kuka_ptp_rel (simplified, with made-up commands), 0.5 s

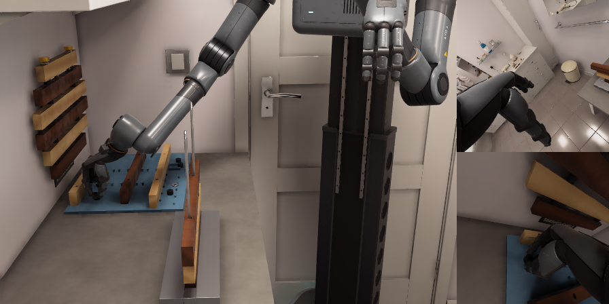R joints 17 29 -17 43 -7 -54 109, 521 -553 49, 13 0 -99, 4 -100 0, 5, tips 16 30 124, 25 59 125, 6 44 67, -13 41 60. L joints 21 8 -12 128 -10 -115 30, 510 216 464, 0 0 -100, -94 -33 0, 96, tips 17 13 122, 29 -106 123, 6 -107 125, -18 -107 121. Torso joints 896. Camera 1424 490 627, -79 -51 -33, -54 84 -2

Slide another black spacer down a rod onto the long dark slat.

R: PTP_REL {A1 -5.30, A2 2.71, A3 2.34, A4 26.08, A5 2.07, A6 -16.39, A7 -9.26}
R: GRIP(0.0)
L: PTP_REL {A1 0.18, A2 -0.01, A3 0.00, A4 -0.13, A5 0.01, A6 -0.08, A7 0.01}
